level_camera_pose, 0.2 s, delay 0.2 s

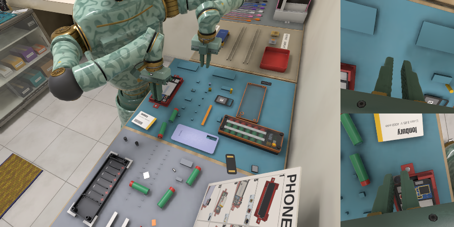R -99 546 537, -3 97 -24, -88 8 47, 12. L 106 537 707, 0 100 -1, 90 -1 -43, 14. Base. Camera 610, -7 77 63, 100 9 0
R475637384497597476412508547012 L526634427500600499590499457014 B500500500

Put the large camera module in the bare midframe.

R481642390503598481411511543010 L526634427501600499590499457014
